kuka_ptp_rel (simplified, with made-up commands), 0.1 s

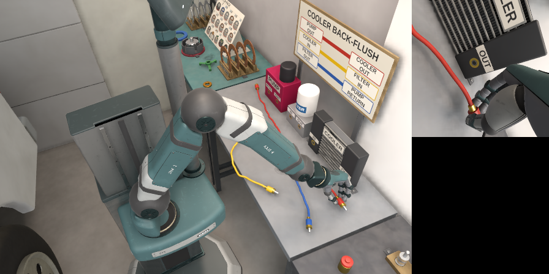R joints -71 26 117 -10 -30, 253 541 809, 36 13 -92, -8 99 10, 12, tips 15 30 124, 21 57 126, 4 57 126. Torso joints 482. Base. Camera 609 -14 1696, -66 25 -71, 44 89 -10

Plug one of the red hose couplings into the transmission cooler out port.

PTP_REL {A1 0.00, A2 -0.07, A3 0.08, A4 -0.04, A5 0.00}
GRIP(0.1)
